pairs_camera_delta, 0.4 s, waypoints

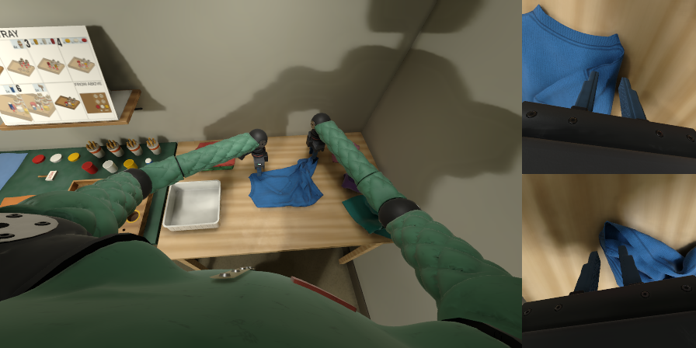R 276 -105 1082, 2 62 79, 21 77 -61, 28. L -11 -16 1034, 2 66 75, -12 -75 65, 31. Base. Camera 1678, 0 -55 -84

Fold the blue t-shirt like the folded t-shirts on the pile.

R: position x=+1 y=+15 z=+23 rotation rx=+0.1 ry=+0.0 rz=+0.0 | L: position x=+1 y=+14 z=+23 rotation rx=-0.1 ry=+0.0 rz=+0.0 | base forward=+0 left=+0 turn_left=+0.0
